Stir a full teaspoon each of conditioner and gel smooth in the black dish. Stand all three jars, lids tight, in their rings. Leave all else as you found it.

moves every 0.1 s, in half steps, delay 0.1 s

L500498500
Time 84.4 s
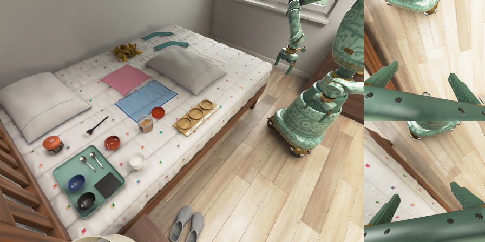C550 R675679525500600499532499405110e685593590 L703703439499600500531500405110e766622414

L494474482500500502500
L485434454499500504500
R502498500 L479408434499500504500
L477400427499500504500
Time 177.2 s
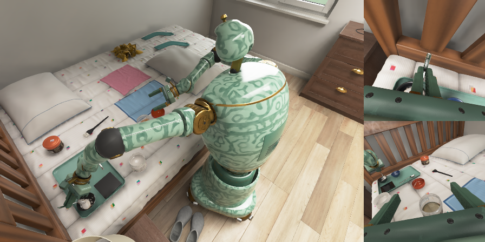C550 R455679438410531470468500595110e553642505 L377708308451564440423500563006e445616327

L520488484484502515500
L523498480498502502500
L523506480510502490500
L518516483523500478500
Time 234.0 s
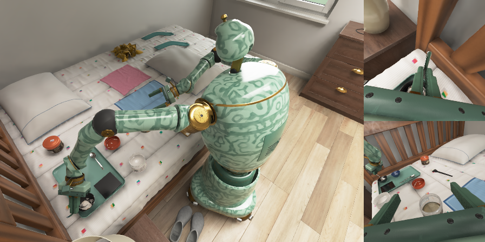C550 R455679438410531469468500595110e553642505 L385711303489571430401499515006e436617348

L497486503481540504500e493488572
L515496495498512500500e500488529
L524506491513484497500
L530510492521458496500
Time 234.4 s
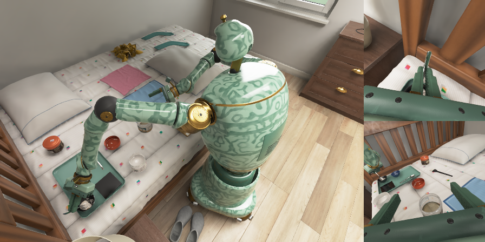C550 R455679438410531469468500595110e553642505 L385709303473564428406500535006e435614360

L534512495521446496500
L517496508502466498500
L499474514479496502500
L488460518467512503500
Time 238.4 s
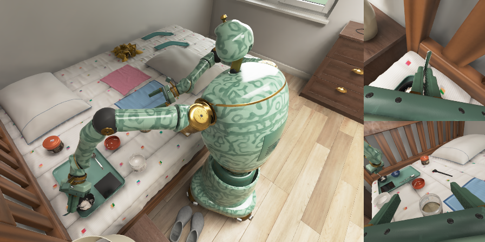C550 R455679438410531470468500595110e553643505 L382711303479566428404500528006e436616349

L517498496500506500500e501486513
L526506491513480497500e506492481
L530512492521458496500
L529514498524446495500
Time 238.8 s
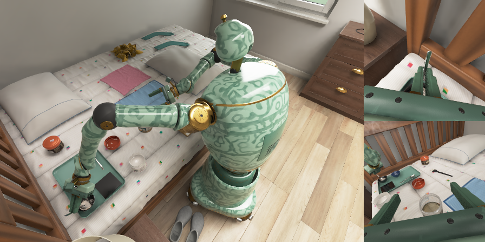C550 R455679438410531469468500595110e553642505 L387711302484569429402499521006e437614349

L521510507517452496500
L506504510511466498500
L487502503504494499500
L473498494500520500500
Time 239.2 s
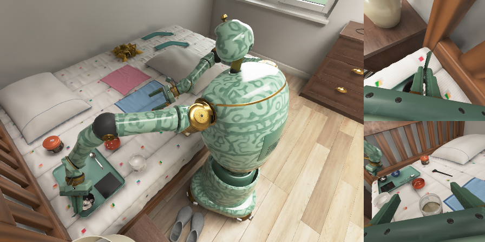C550 R455680438410531470468500595110e553643505 L388713303502575434400501498006e437619344

L466490495485542503500
L471482502470554506500e488478567
L484482507472550508500
L502488502485534505500
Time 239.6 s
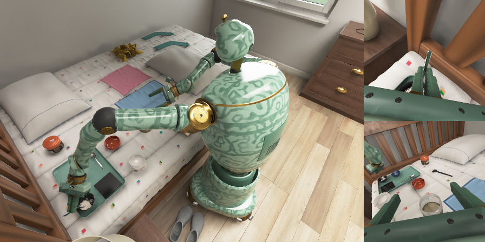C550 R455679438410531470468500595110e553642505 L382711303479566427404500527006e436617350

L517498496500506500500
L524506493513480495500
L528510492522458494500
L531512499524446495500
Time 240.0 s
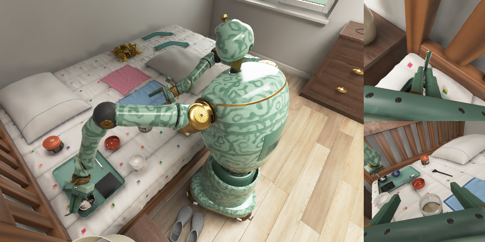C550 R455679438410531469468500595110e553642505 L386711302484569429402500521006e436614350

L523510507517452498500
L508506510511464498500
L488502508
L475498503500502502500
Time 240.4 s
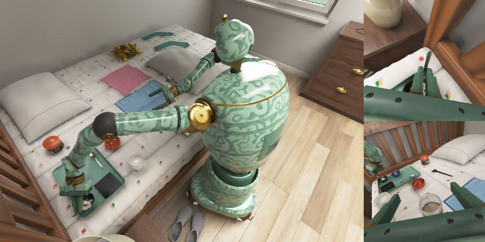C550 R455679438410531469468500595110e553642505 L389713304504575434400501495006e437618346

L464488498483536504500e490494535
L458480497468566505500e487478569
L473476502464572507500e489474590
L493480505470564508500e493482589
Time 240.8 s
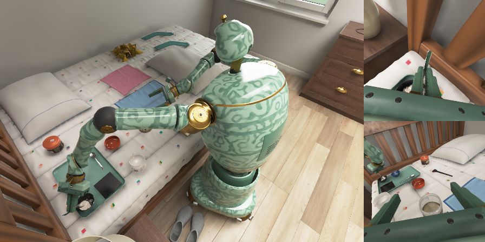C550 R455680438410531470468500595110e553643505 L381710303480564426403499525006e435618352

L515494499491536502500e500484549
L526506491511502494500
L532510486522466492500e508482442
L537512490526440493500e510498416
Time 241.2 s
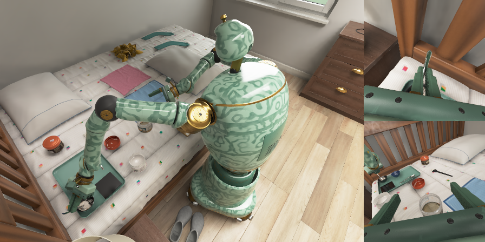C550 R455679438410531469468500595110e553643505 L384710303467562429409500541006e435614362

L538516502526430493500e508516424
L532514511524432495500e503528449
L512508513515456497500
L488502508506486499500
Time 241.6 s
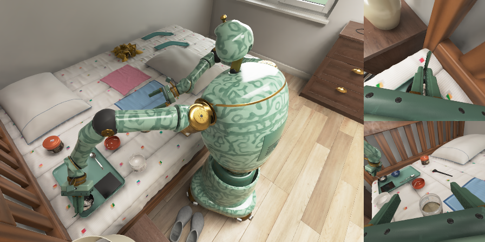C550 R455680438410531470468500595110e553643505 L390713304505575434400500493006e436618347

L471496500496518501500
L463492492489542502500
L466488495483552502500
L477484501476552505500
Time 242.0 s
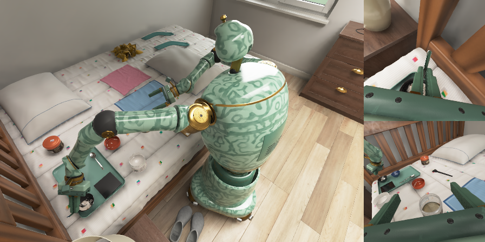C550 R455679438410531470468500595110e553643505 L384712303488571430401500516006e436617349

L493488503481538504500
L506494499494518501500
L513500495504498499500e503492503
L516504493511484498500
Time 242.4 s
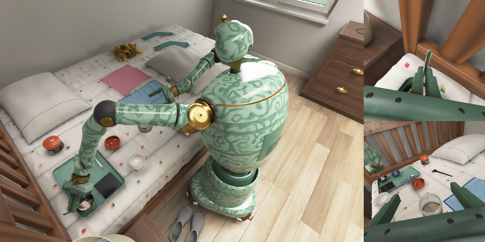C550 R455679438410531469468500595110e553643505 L384710303476566429405500532006e435614356

L513506497511478496500
L508506500511480496500
L504504499509484498500
L504504499508486500500
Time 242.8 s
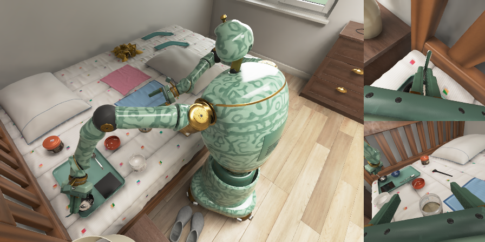C550 R455679438410531469468500595110e553643505 L386712303488572431402500518006e436616350

L504502499506490499500
hold
hold
L496500501502500500500
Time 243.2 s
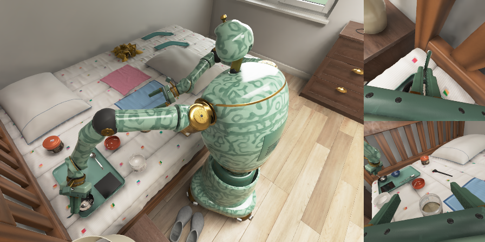C550 R455679438410531469468500595110e553643505 L386712303491574433401500514006e437616348

L491500502502502500500
L485494503491516502500
L479486504481534504500
L480482506476542507500
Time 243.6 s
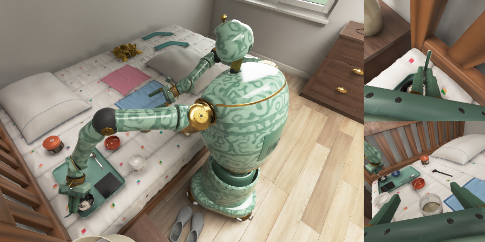C550 R455679438410531470468500595110e553643505 L383712303485571431402500521006e436616349

L491486504478542508500
L506494499491526504500e500488531
L518502494505504497500
L527508489515476495500e507490457
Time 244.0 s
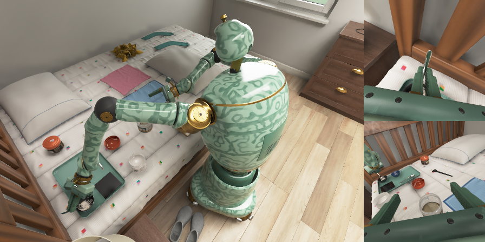C550 R455679438410531469468500595110e553642505 L383710303467563430410500543006e435614359

L535510491522452494500
L536512502522436494500
L532512511519434496500
L513506517511452498500
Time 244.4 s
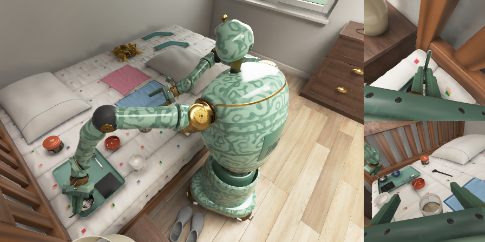C550 R455679438410531469468500595110e553643505 L389712303494573432400499509006e437614350

L488502516504480499500
L465500503502516498500
L451496489498546502500
L453486492480564506500e495476544
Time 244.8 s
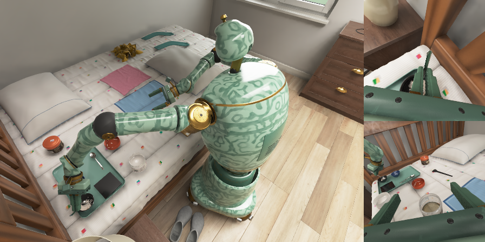C550 R455680438410531469468500595110e553643505 L385713305498576435400501503006e436619347

L462476506463572512500e486476601
L481474512463568512500e488488614
L501484506471556510500e496494556
L513494499487538505500e504484489
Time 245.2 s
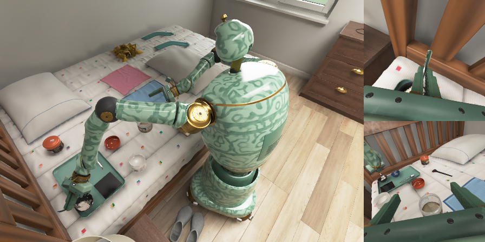C550 R455680438410531470468500595110e553642505 L379709305460558429413500549006e434616362

L516504491507518497500e506480464
L524508485516492491500e506484491
Re500502500 L528510486519466488500e500496510
L529508490521450490500e503496478
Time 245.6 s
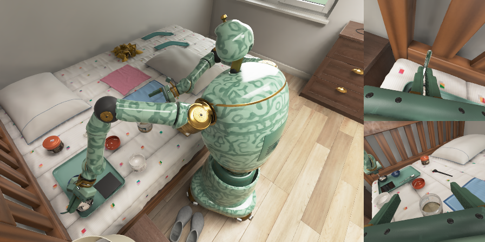C550 R455679438410531469468500595110e553643505 L383710302461563433414500550006e435613360

L536512495526436491500e510498426
L540516503526430493500
L533512515517436496500
L515504524507452497500
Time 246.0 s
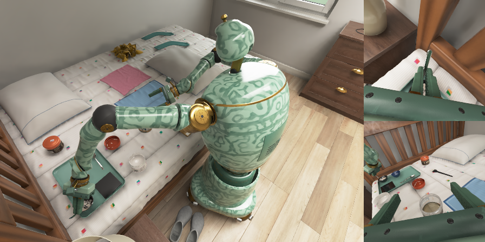C550 R455679438410531469468500595110e553643505 L390712302492574434401499511006e437613349

L489500520
L469500510500506500500
L455500492500536500500
L450496487496554501500e502488500
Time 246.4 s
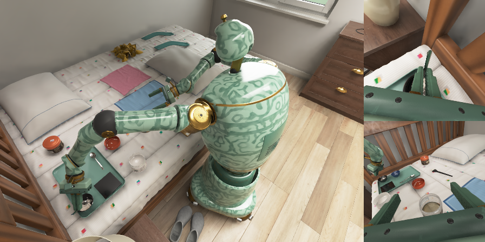C550 R455679438410531470468500595110e553643505 L386713306499575434400500502006e436618348

L459486493480562508500
L470476508466562513500
L485476511466560513500e490490594
L503484505473552511500e499490522
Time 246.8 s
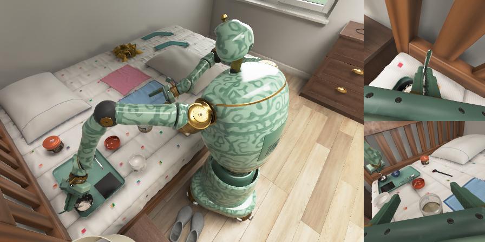C550 R455679438410531470468500595110e553643505 L378710305465563430410499544006e435616357

L511492498486540507500
L514500493504520501500
L519508486514494491500
L526510485519470488500
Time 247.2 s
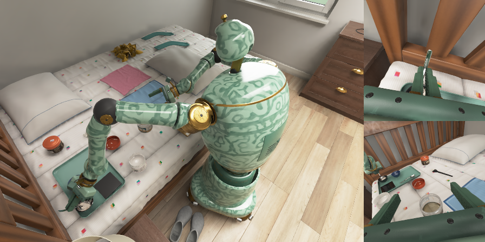C550 R455679438410531469468500595110e553643505 L381709304451560437421500561006e436612356

L525508487519456488500e496502520
L528510492521444490500e503502466
L535514497524436493500e509504428
L537514508522436494500e507514440
